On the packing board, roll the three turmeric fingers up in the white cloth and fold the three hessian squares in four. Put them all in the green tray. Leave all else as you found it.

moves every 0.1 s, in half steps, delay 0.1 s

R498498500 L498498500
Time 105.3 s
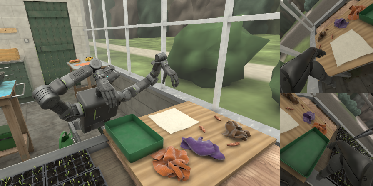C521 R454598472500600499562499421096t515488623i521606624m504606625r487607622l472604602e381576445 L554603557500600500438500579096t515512623i521394624m504394625r487393622l472396602e526612626

R498500500
hold
Re498494498 Le502500502
L496500499
R496500501e494488499 L496498501e501496504
Re493486497 Le501496506
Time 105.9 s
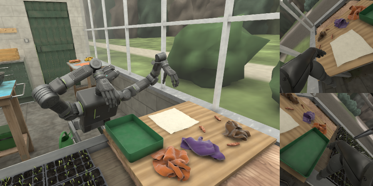C521 R454598473500600499562499421096t515488623i521606624m504606625r487607622l472604602e380575445 L554604557500600500438500579096t515512623i521394624m504394625r487393622l472396602e526612627

Re492480500 L498498500e503494506
Re492480500 Le505498503
Re492478500 Le505498503
Re490476502 Le504498501
Re490474502 Le504500499
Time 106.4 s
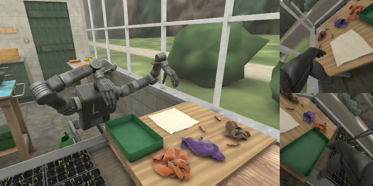C521 R454598472500600499562499422096t515488623i521606624m504606625r487607622l472604602e377568445 L555604557500600500438500579096t515512623i521394624m504394625r487393622l472396602e527611628

R498502498e490474502 Le504504497
Re491468504 Le501504496
Re491470504 Le500506492
Re491468506 Le498506492
Re494472503 Le496506491
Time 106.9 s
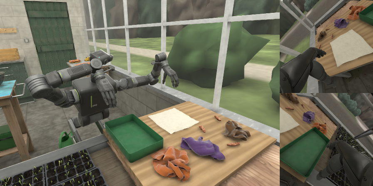C521 R454598472500600499562499422096t515488623i521606624m504606625r487607622l472604602e374560446 L554604557500600500438500579096t515512623i521394624m504394625r487393622l472396602e527612627

Re495468505 Le492504491
Re493466505 Le489502494
Re495468507 Le485500497
Re497470505 Le484496499
R498498500e497470507 Le482494500
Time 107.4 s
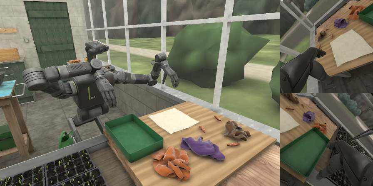C521 R454598472500600499562500422096t515488623i521606624m504606625r487607622l472604602e372551448 L554604557500600500438500579096t515512623i521394624m504394625r487393622l472396602e524612626

Re497470507 Le482492501
Re499472506 Le482492503
Re499476504 L496496501e482490503
Re501476504 Le480490504
Re501474504 Le478488504
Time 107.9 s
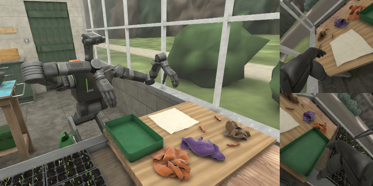C521 R455598472500600499562500422096t515488623i521606624m504606625r487607622l472604602e372544449 L554604557500600500438500579096t515512623i521394624m504394625r487393622l472396602e519610626

Re501472506 Le479486506
R496498501e501474506 Le479486506
Re503476504 L498496500e478486504
Re503474504 Le477482507
Re503474504 Le479482506
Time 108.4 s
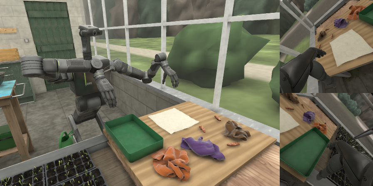C521 R454598473500600499562500422096t515488623i521606624m504606625r487607622l472604602e372537450 L554603557500600500438500579096t515512623i521394624m504394625r487393622l472396602e513606628

R498496498e503480504 Le483486505
Re502486502 Le487488505
Re502488502 Le489490504
Re502488502 Le490492502
Re502490502 Le492492502
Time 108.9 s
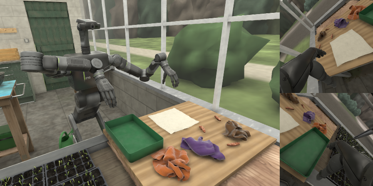C521 R454598472500600499562500422096t515488623i521606624m504606625r487607622l472604602e372533451 L554604557500600500438500579096t515512623i521394624m504394625r487393622l472396602e509602629

R496496501 L498494500
Re502494502 Le496496501
hold
hold
hold
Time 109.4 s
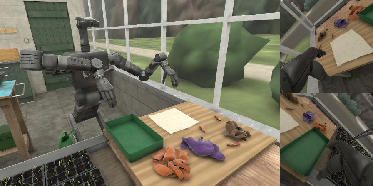C521 R454598473500600499562499422096t515488623i521606624m504606625r487607622l472604602e373531451 L554603557500600500438500579096t515512623i521394624m504394625r487393622l472396602e508601629

hold
hold
B506503496
B517509490
B528515483
B538520477
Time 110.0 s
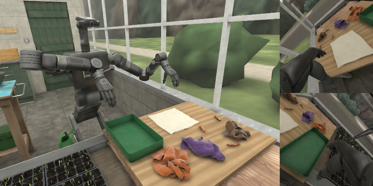C521 R456597470501600499561499420096t515488623i521606624m504606625r487607622l472604602e376531449 L558602552501600500440501580096t515512623i521394624m504394625r487393622l472396602e517601623

B546524472
B552527469
B555528467
B556528466
B552526468
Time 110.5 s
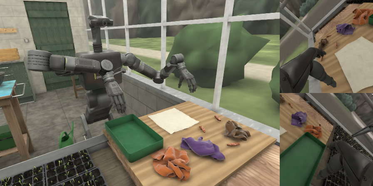C521 R473597450500600499551499414096t515488623i521606624m504606625r487607622l472604602e391531438 L584603520500600500449500586096t515512623i521394624m504394625r487393622l472396602e551601594

R496498499 B547524471
B540521476
B531516481
B520510488
B508504495
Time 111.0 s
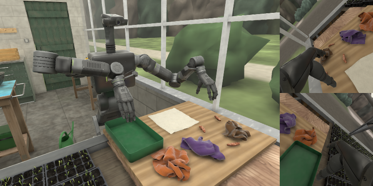C521 R485598432500600500543500410096t515488623i521606624m504606625r487607622l472604602e399531430 L601604491500600500458499591096t515512623i521394624m504394625r487393622l472396602e573601572

hold
hold
hold
hold
hold
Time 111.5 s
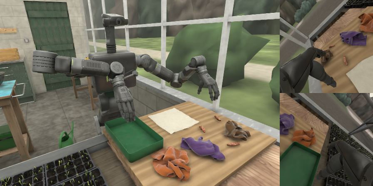C521 R484597432500600499542499409096t515488623i521606624m504606625r487607622l472604602e400531430 L601603491500600500458500591096t515512623i521394624m504394625r487393622l472396602e573601572

hold
hold
hold
hold
L503506485500502500500t500498501i500502501m500502500r500502500l500501501
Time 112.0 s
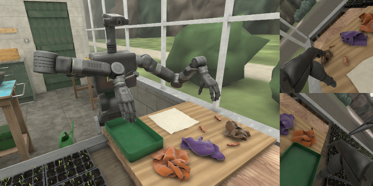C521 R484597432500600499543499409096t515488623i521606624m504606625r487607622l472604602e400531430 L601603491500600500458500591096t515512623i521394624m504394625r487393622l472396602e573601571

L512518465500506500500t500493501i500507501m500508500r500508500l500505503
L518530446500510500500t500489501i500511501m500512500r500512500l500508504
L522538435500512500500t500487500i500513500m500512500r500512500l501508504
L523542428500512498500t500488500i500511500m500512500r500512500l501508504
L524540426498512498500t500488500i500511500m500512500r500512500l500508503
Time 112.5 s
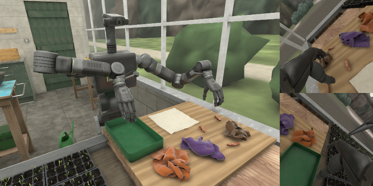C521 R485597432500600499542499409096t515488623i521606624m504606625r487607622l472604602e400531430 L606611478499600501465499594075t515498624i521409625m504407625r488407622l472404607e575601561

L524540426498512498500t500487500i500512500m500512500r500512500l500510502
L524540426500512498500t500494500i500510500m500506500r500506500
L524542426500512498500t500496500i500505500m500505500r500505500l500505500
L524540426498512498500t500497500i500502500m500504500r500503500l500504500
L522542426498512498500t500499500i500502500m500501500r500503500l500504500
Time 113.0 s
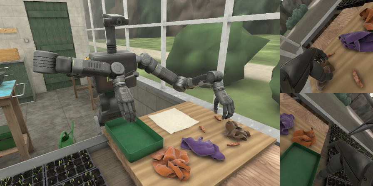C521 R485598432500600499542499409096t515488623i521606624m504606625r487607622l472604602e400531430 L614623458500600501476499597049t515486624i521423626m504421625r488421622l472417609e574601542

L523540428498512498500t500491499i500506499m500502499l500503500
L524542426498512498500t500499500i500501500m500501500
L523538430500512498500i500498500
L516530444500510498500
L509518464498506498500
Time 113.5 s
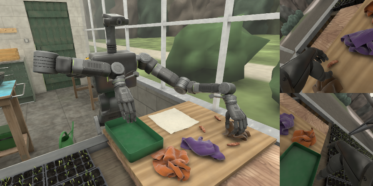C521 R485598432500600499542499409096t515488623i521606624m504606625r487607622l472604602e400531430 L621634439500600501488499599044t515483624i521424625m504423625r488423622l472420609e572593521

L505508483
hold
hold
hold
hold
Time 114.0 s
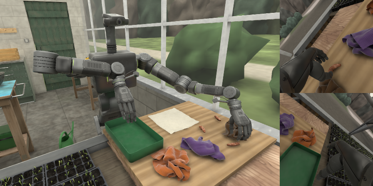C521 R485597432500600499543499410096t515488623i521606624m504606625r487607622l472604602e400531430 L622636435500600500489500599045t515483624i521423625m504423625r488423622l472420609e571592517

hold
L496494501
L494492501
hold
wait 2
L498518502
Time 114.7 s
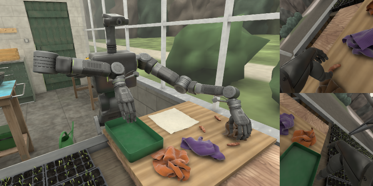C521 R485597432500600499543500409096t515488623i521606624m504606625r487607622l472604602e400531430 L622636435500600500489500599045t515483624i521423625m504423625r488423622l472420609e571592518

L498538502500502500500
L498548502
L500542502500500500500
L498524502
L496506501
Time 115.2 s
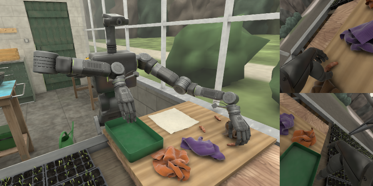C521 R485598432500600499542500409096t515488623i521606624m504606625r487607622l472604602e400531430 L622647436500600500490500599045t515483624i521423625m504423625r488423622l472420609e569593516

hold
hold
hold
L498498500
hold
L498500500
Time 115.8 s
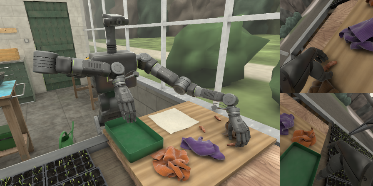C521 R485597432500600499543500409096t515488623i521606624m504606625r487607622l472604602e400531430 L622647435500600500490500599045t515483624i521423625m504423625r488423622l472420609e569593515

L498502500
L498502500
L498502502
L498502502
L496504501
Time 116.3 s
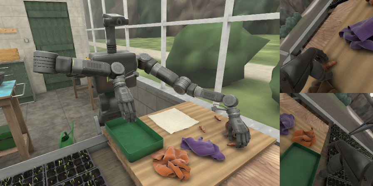C521 R485597432500600499543500409096t515488623i521606624m504606625r487607622l472604602e400531430 L622649435500600500490500599045t515483624i521423625m504423625r488423622l472420609e569592515

L496502501
L498502500
L498504502
L498502500
L498496500
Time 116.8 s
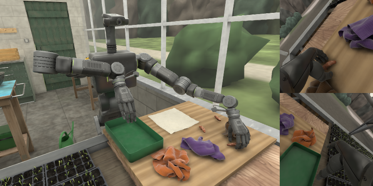C521 R484597432500600499543499409096t515488623i521606624m504606625r487607622l472604602e400531430 L622650435500600500490500599045t515483624i521423625m504424625r488423622l472420609e568592514

L496496503
hold
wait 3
Lt500499500i500501500m500501500r500501500
Lt500495500i500505500m500505500r500505500l500504500
hold
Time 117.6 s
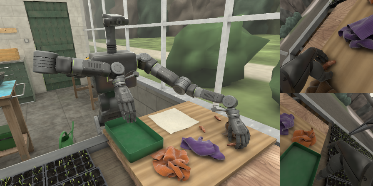C521 R485597432500600499543500409096t515488623i521606624m504606625r487607622l472604602e400531430 L622650435500600500490500599044t515483624i521424625m504424625r488423622l472421609e569592514

Lt500495500i500505500m500505500r500505500l500504500
Lt500496500i500505500m500505500r500505500l500504500
Lt500496500i500505500m500505500r500505500l500505500
Lt500496500i500505500m500505500r500505500l500505500
Lt500496500i500505500m500505500r500505500l500505500
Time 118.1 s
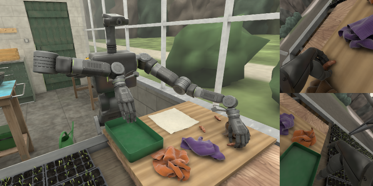C521 R485597432500600499543499409096t515488623i521606624m504606625r487607622l472604602e400531430 L622650435500600500490500599029t515476624i521433625m504433625r488432622l472428609e569592514

Lt500495500i500505500m500505500r500505500l500505500
Lt499495500i500505500m500505500r500505500l500505500
Lt499495500i500505500m500505500r500505500l500506500
Lt500495500i500505500m500505500r500505500l500506500
Lt500497500i500505500m500505500r500505500l501506500
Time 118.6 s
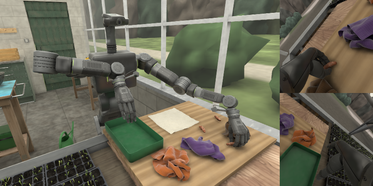C521 R485597432500600499542499409096t515488623i521606624m504606625r487607622l472604602e400531430 L622650435500600500490500599016t515471625i521440626m504440626r488440622l472437609e569592514

Lt500496499i500501499m500501499r500506500l501506500
Lt501492497i500503498r500504500
Lt501487496i500505498m500502498
hold
Li499507498m500504498
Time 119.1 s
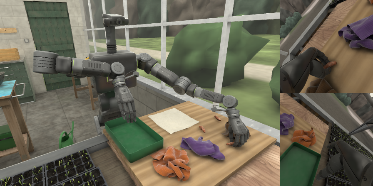C521 R485598432500600499542500409096t515488623i521606624m504606625r487607622l472604602e400531430 L622650435500600500490500599013t515468624i521441625m504440625r488446622l473444609e569592514

hold
hold
L496480503
L494458503
L495434505
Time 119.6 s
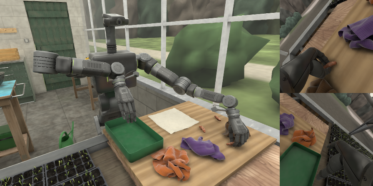C521 R485598432500600499543500409096t515488623i521606624m504606625r487607622l472604602e400531430 L622647435500600500490500599012t515468624i520441625m504441625r488446622l473444609e569593516

L491420508500498500500
L481420520500496500500
L468432533502494500500
L454458548502490500500
L444482558500488500500
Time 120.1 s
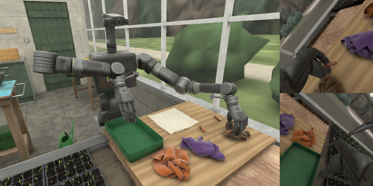C521 R485597432500600499543500409096t515488623i521606624m504606625r487607622l472604602e400531430 L617629441501600500486500599012t515468624i520441625m504441625r488446622l473444609e572598529

L439496565500488502500
L437498565500486502500
L439500563500486500500
L439500565500486502500
L441498564500486502500
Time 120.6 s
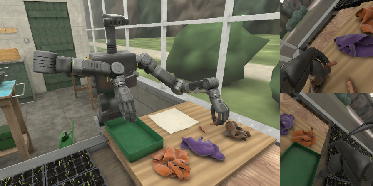C521 R485597432500600499543500409096t515488623i521606624m504606625r487607622l472604602e400531430 L601628458501600500474500596012t515468624i520441625m504441625r488446622l473444609e570608551

L439498565500486502500
L439498563500486500500
L439498563500486500500
L439498565502488502500
L439498565502488502500
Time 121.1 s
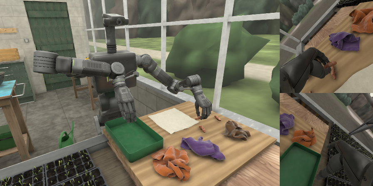C521 R485597432500600499543500409096t515488623i521606624m504606625r487607622l472604602e400531430 L585628475501600500461501592012t515468624i520441625m504441625r488446622l473444609e565612570

L441500562500486500500
L442500560500486500500e463518550
L454498546502490502500
L469498530502494502500
L486498513
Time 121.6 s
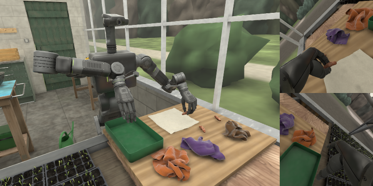C521 R484597432500600499543499409096t515488623i521606624m504606625r487607622l472604602e400531430 L571628490500600500451500587012t515468624i520441625m504441625r488446622l473444609e557615581

L494500503
Lt500490497m500503499
hold
hold
hold
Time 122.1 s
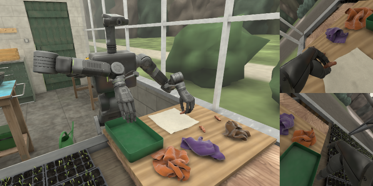C521 R484597432500600499542499409096t515488623i521606624m504606625r487607622l472604602e400531430 L570628491500600501451500587012t515468624i520441625m504441625r488446622l473444609e557615582

hold
L500500498
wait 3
L498498498
R495498497 L497498494 B499500502
R491498496500502500500 L496498489 B499500505
